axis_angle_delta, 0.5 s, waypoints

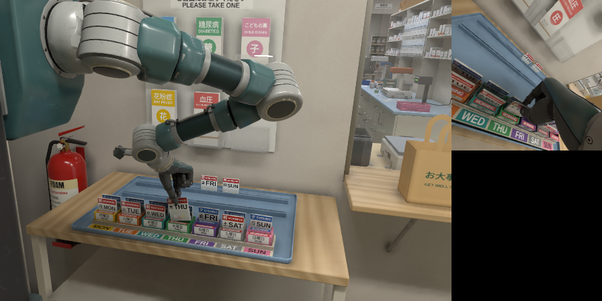R 383 -161 117, 5 -17 -98, 99 -15 8, 0, tips 15 39 124, 17 54 126, 6 45 63, -10 42 56, -22 41 51. Base. Camera -476 -450 527, 94 17 -28, 19 -98 3

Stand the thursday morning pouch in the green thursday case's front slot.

position: 0.0 -0.4 -1.4; rotation: 1.00 -0.05 0.04 7.2; thumb: 0.2 1.1 -0.4; index: 0.1 -1.0 -0.4; middle: 0.0 0.0 0.1; ring: 0.0 0.1 0.0; little: 0.1 0.0 0.0
base: 0.0 0.0 0.0
